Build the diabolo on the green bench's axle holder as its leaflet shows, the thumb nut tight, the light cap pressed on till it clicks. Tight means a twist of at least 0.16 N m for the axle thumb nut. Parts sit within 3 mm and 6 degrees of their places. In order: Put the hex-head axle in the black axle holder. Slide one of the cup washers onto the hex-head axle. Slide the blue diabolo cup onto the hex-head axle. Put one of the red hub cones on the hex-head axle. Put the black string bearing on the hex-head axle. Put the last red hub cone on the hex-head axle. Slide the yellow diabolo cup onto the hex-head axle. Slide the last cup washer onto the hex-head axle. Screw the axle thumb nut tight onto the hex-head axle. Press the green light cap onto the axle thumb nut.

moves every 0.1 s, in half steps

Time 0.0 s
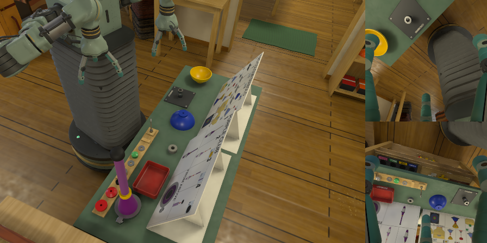C547 R433653448500600500561500579142t500418647i571541647m429541647e377620416 L495655502500600500439500421142t500582647i571459647m429459647e517604568

R499498504 L499498504
B502496504
B508486513
B515473526
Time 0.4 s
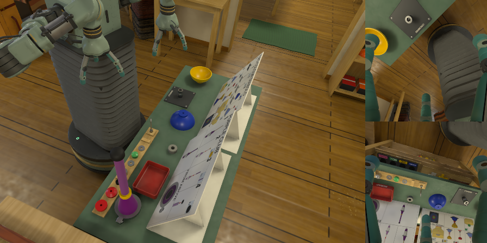C547 R436652447500600500559500581142t500418647i571541647m429541647e379620413 L495655502500600499441500419142t500582647i571459647m429459647e516604567

B522462537
L496500486 B526455544
B529451548
B529451548
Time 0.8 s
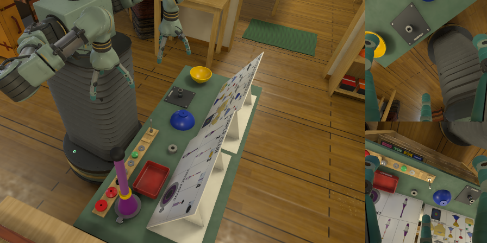C547 R447653428500600501548499588142t500418647i571541647m429541647e394620391 L499655490500600501453500412142t500582647i571459647m429459647e511604561

R499494508 B526456543
B520465534
B513477523
B506490511
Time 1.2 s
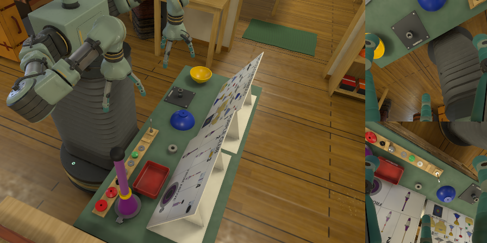C547 R457653418500600501539499592142t500418647i571541647m429541647e410620374 L503655485500600501461500408142t500582647i571459647m429459647e508604556

hold
hold
hold
hold
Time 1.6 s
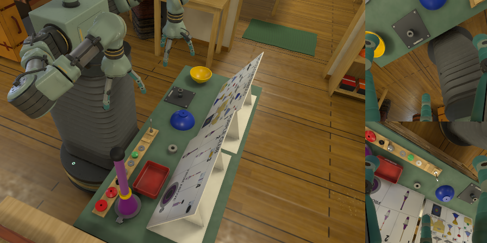C547 R457652420500600500539500592142t500418647i571541647m429541647e411620374 L503655487500600500461500408142t500582647i571459647m429459647e508604556

hold
hold
hold
hold
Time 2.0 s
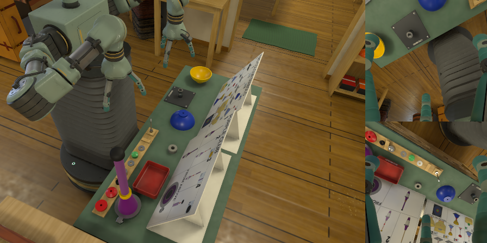C547 R457653419500600501539500592142t500418647i571541647m429541647e410620374 L503655486500600500461500408142t500582647i571459647m429459647e508604555

hold
hold
hold
R501524492500494500500t500503500i497498500m503499500 L490516480t500497500i497502500m503502500
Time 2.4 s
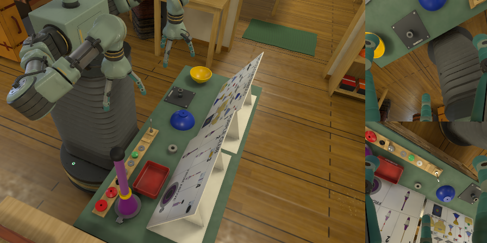C547 R457653419500600500539500592142t500418647i571541647m429541647e410620374 L503655486500600500461500408142t500582647i571459647m429459647e508604556

R504550482500488500500t500509500i492496500m508496500 L480534459t500491500i492505500m508505500
R506578470500482500500t500512500i490494500m510494500 L471550437t500488500i490506500m510506500
R509592463500478500500t500510500i491495500m509494500 L466556427t500489500i490506500m510506500
R509598461500476500500t500507500i491495500m509494500 L465560422t500492500i490505500m510505500
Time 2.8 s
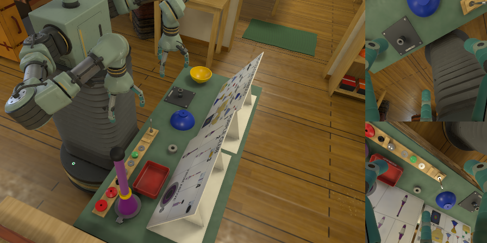C547 R458667413499600501529500596121t500431647i559534647m441534647e407627371 L498664475500600501461500408121t500569647i559466647m441466647e509608546

R509600461498476499500t500506500i491495500m509495500 L465560424t500494500i490505500m510505500
R509598463498476499500t500505500i491495500m509495500 L465562424t500495500i490506500m510505500
R511598463498476499500t500506500i491495500m509495500 L465560424t500495500i490506500m510506500
R511598463500476500500t500507500i491494500m509495500 L467560425t500493500i490506500m510506500
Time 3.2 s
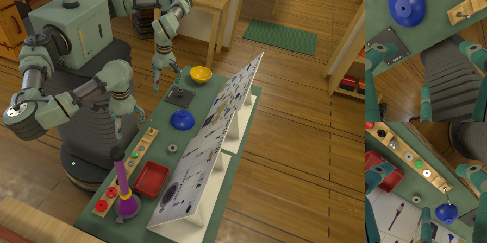C547 R460684406499600500514500599100t500438647i549528647m451528647e403636369 L493675461500600501461501408098t500562647i547473647m453472647e508615531

R511600463501476498500t500508500i491494500m509495500 L467560425t500492500i490506500m510506500
R509600463501476498500t500508500i490494500m510494500 L467562425t500491500i490506500m510506500
R509600463499476497500t500508500i490494500m510494500 L465560424t500491500i490506500m510506500
R509596463498476499500t500508500i490494500m510494500 L465560424t500492500i490506500m510506500
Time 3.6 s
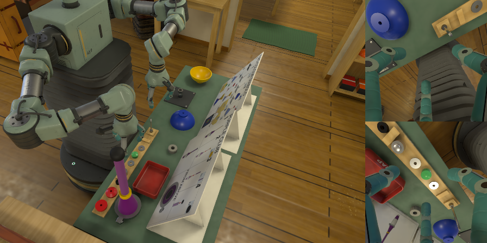C547 R462702399500600501500499600076t500448647i537521647m463522647e400645369 L487686447500600501461501408073t500551647i536479647m464479647e504622517

R510592465498478499500t500508500i489494500m511494500 L466558427t500491500i489506500m511506500
R509580469498480499500t500511500i489494500m511494500 L471552437t500488500i489506500m511506500
R506562477498484499500t500512499i489494499m511494499 L475542449t500488500i489506500m511507500
R503536486t500512499i490495499m510494499 L485524469t500487500i489507500m511507500
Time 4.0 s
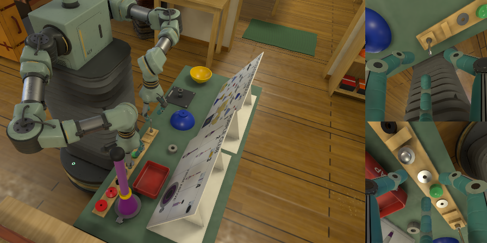C547 R464716394499600500488500599048t500461647i525514647m475515647e399651369 L482695436500600501461501408044t500537647i523486647m477487647e498629506

Rt500513500i495497500m505497500 Lt500487500i495503500m505503500
R499502502t500512500i496498500m504498500 Lt500487499i495503499m505503499
Ri500499500m501500500 L499498504498500499500t500490499i498501499m502501499
Rt500506498i489494496m511494496 Lt500494497i488507495m512507495
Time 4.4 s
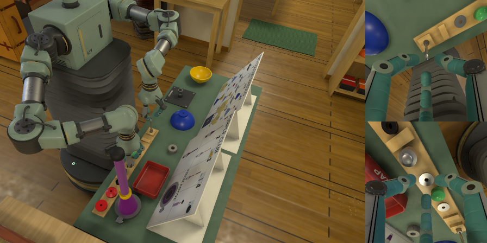C547 R464717393500600499488501599032t500474646i521512647m480512647e399652369 L482696435500600500461500408026t500523646i517490646m483490646e497630504

Rt500503500i499499500m501499500 Lt500498500i499501500m501501500
Rt500507498i491495497m508495497 Lt500495498i494503497m506503497
Rt500515494i485491491m515491491 Lt500485495i485508491m515508491
R499494504t500499501i504502501m496502501 L499494504t500500501i502499501m498499501
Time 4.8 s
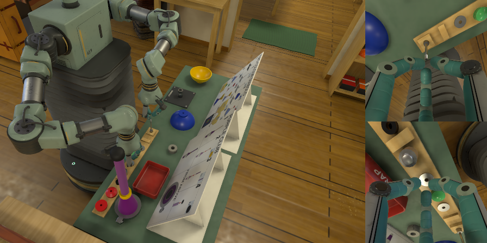C547 R464717393500600499488500599006t500486643i508504641m492505641e398652369 L482696435500600500461500408002t500513643i506496641m494496641e497630504

R499492504 L498494506t500496498i494503497m506503497
Lt500507504i510494505m490494505
Rt500497501
hold
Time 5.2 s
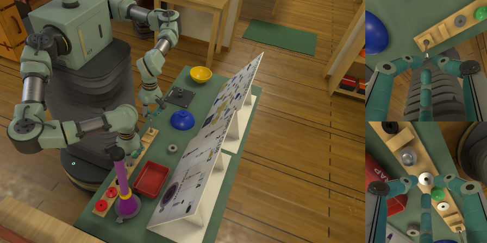C547 R464717393500600499488501599029t500477647i519511646m481511646e399652369 L482695435500600500461500408018t500518646i514492645m486492645e497630504

hold
L497514503e499522496
L494530504
L494544504
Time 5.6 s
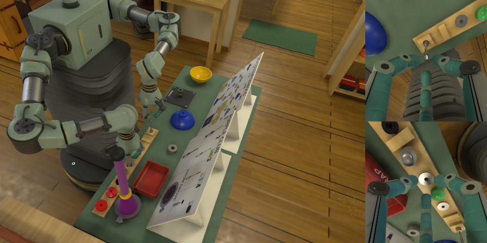C547 R464717393500600499488500599029t500477646i520511646m480511646e398652369 L481699436500600500461500408022t500519647i516491646m484491646e497632504

L497546503
L499540504
L499530504
L499518504
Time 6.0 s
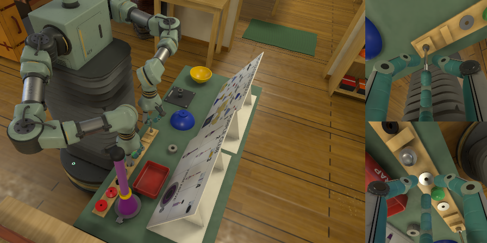C547 R464717393500600499488500599029t500477646i520511646m480511646e399652369 L481706436500600500461500408022t500519647i516491646m484491646e497637504

hold
hold
L499498502
Lt500495500i496502501m504502501
hold
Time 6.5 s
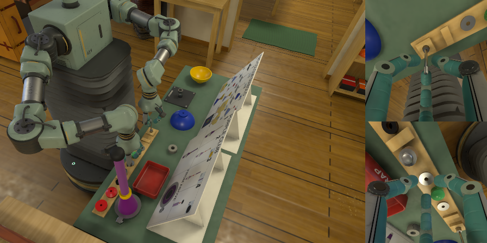C547 R464717393500600499488501599029t500477646i520511646m480511646e398652369 L481706436500600500461500408018t500517647i515491647m485491647e497638504

Lt500495500i496502500m504502500
Lt500495500i495503500m505503500
Lt500495500i495503500m505503500
Lt500495500i495503500m505503500
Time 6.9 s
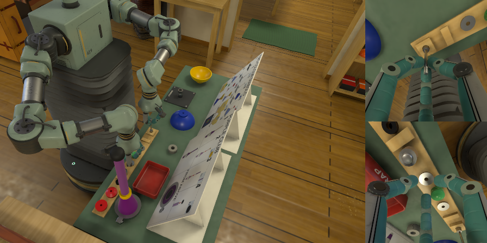C547 R464717393500600499488500599029t500477646i520511646m480511646e398652369 L481706436500600500461500408006t500511647i510494647m490494647e497638504

Lt500494499i494503499m506503499
Lt500494499i494503499m506503499
Lt500497498i495503497m505503497
Li494504496m505503496
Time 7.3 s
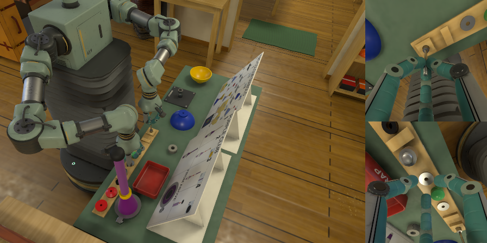C547 R464717393500600499488500599029t500477646i520511646m480511646e399652369 L481706436500600500461500408002t500509647i508495648m492495648e497638504

hold
Li495503497
Lt500496498i496502497
hold
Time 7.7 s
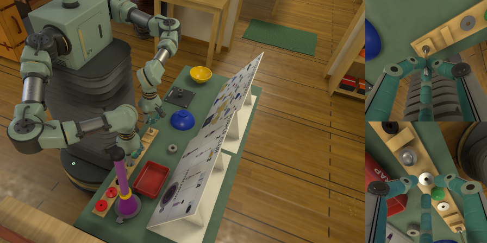C547 R464717393500600499488500599029t500477646i520511646m480511646e399652369 L481707436500600500461500408002t500509646i508496647m492496647e497638504

hold
L499480504
L500464506
L505454516
